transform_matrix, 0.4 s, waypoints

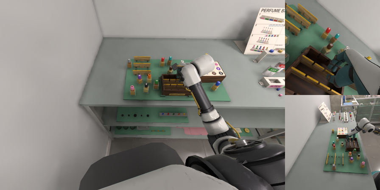R 476 -372 67, 3 1 -100, 96 -28 3, 13, tips 15 33 125, 24 61 126, 6 61 125, -10 40 65, -21 39 59. Base. Camera 79 -25 579, 55 -16 -82, -28 -96 1
matrix: 0.277 0.960 0.034 0.476 0.961 -0.277 0.014 -0.372 0.023 0.029 -0.999 0.067; gripper: 0.013; thumb: 0.015 0.033 0.125; index: 0.024 0.061 0.126; middle: 0.006 0.061 0.125; ring: -0.010 0.040 0.065; little: -0.021 0.039 0.059
base: 0.000 0.000 0.000

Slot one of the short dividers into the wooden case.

matrix: 0.278 0.961 0.002 0.476 0.961 -0.278 -0.005 -0.372 -0.005 0.003 -1.000 0.121; middle: 0.007 0.061 0.125
